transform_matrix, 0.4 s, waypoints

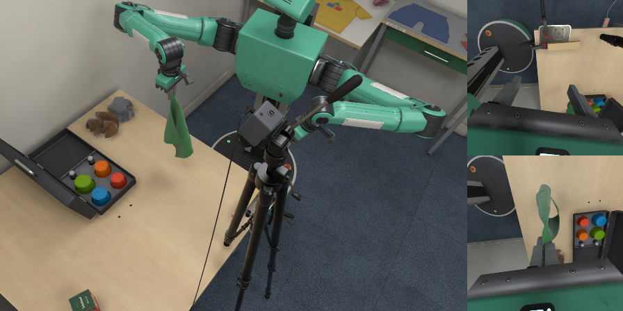R 502 -251 460, 0 0 -100, 99 -11 0, 2. L 425 207 398, 0 -25 -97, 93 -35 9, 86. Base. Camera 1292 260 1418, -56 -17 -81, -43 90 11
right matrix: 0.111 0.994 -0.005 0.502 0.994 -0.111 -0.005 -0.251 -0.005 -0.004 -1.000 0.460; gripper: 0.002
left matrix: 0.365 0.931 -0.005 0.425 0.902 -0.355 -0.246 0.207 -0.231 0.085 -0.969 0.398; gripper: 0.086
base: 0.000 0.000 0.000

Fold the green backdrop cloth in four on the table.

right matrix: 0.063 0.998 -0.007 0.490 0.998 -0.064 -0.003 -0.266 -0.003 -0.007 -1.000 0.459; gripper: 0.000
left matrix: 0.286 0.958 0.023 0.438 0.867 -0.249 -0.431 0.120 -0.408 0.143 -0.902 0.365; gripper: 0.072
base: 0.000 0.000 -0.001
